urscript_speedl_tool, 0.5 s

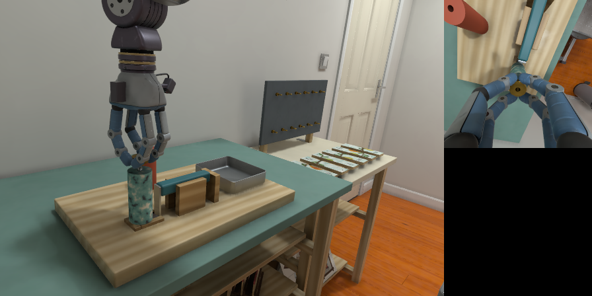R -138 182 510, 0 100 0, 87 0 -49, 1, tips 19 -8 146, 18 9 146, -18 8 146, -18 -9 146. Base. Camera 347, 2 29 96, 100 -6 0

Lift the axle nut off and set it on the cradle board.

speedl(in_tool([0.000, 0.000, -0.008, 0.00, 0.00, 0.00]), a=5)
rq_move(255)
set_thumb([0.000, 0.002, -0.001])
set_index([0.000, -0.002, -0.001])
set_middle([0.000, -0.004, -0.002])
set_ring([0.000, 0.002, -0.002])
set_base([0.000, 0.000, 0.000])
